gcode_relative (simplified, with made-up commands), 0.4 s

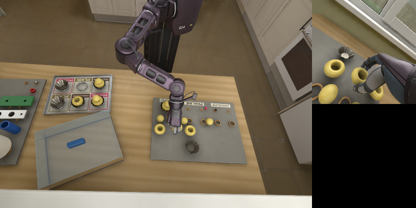R 587 -312 77, 12 9 -99, 82 -57 5, 46, tips 13 8 105, 20 67 105, 5 67 105, -8 34 51, -18 33 46. Base. Camera 754 -566 770, -40 28 -87, 46 89 7

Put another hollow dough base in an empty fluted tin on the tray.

G91 G1 X-38.9 Y-46.0 Z50.4 A0.1 B-0.2 C-8.2 S29.7
M100 (thumb) 0.0 1.8 0.3
M100 (middle) 0.3 -1.6 -0.1
M100 (ring) 0.1 0.9 -1.1
M100 (little) -0.4 1.0 -0.1
